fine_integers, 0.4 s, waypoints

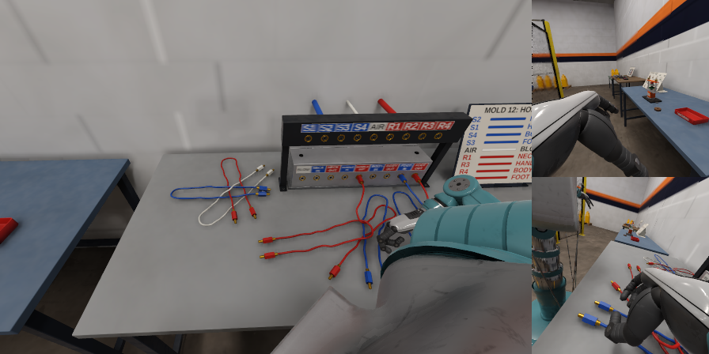R 100 -505 905, -20 41 -89, 81 58 8, 14, tips 18 26 107, 17 67 108, 6 43 74. L 394 476 1064, 68 -21 -70, -52 -82 -25, 72, tips 15 12 123, 16 -106 124, 6 -44 74. Base. Head -42 42. Camera 105 -56 1449, 55 -50 -67, -67 -74 0
10035,-50511,90493,-12231,-24441,-3994,1392,1773,2637,10689,1736,6715,10793,634,4343,7445,39425,47568,106438,-27185,9436,-11985,7185,1518,1229,12299,1558,-10553,12380,614,-4360,7405,0,0,0,-7326,7346

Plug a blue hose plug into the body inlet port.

8810,-48549,85478,-10924,-24966,-4224,1364,1775,2625,10694,1729,6725,10798,634,4328,7423,39422,47567,106439,-27184,9436,-11988,7183,1516,1195,12311,1576,-10565,12422,616,-4359,7394,8,7,0,-7316,7343
